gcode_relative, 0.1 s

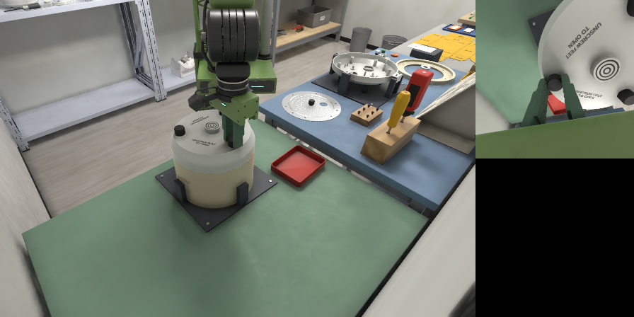R 826 4 178, 0 0 -100, -81 -59 0, 25. Base. Camera 1347 -14 585, -75 4 -66, 5 100 0

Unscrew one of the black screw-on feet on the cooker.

G91 G1 X0.0 Y0.0 Z0.0 A0.0 B0.0 C8.9 S0.0
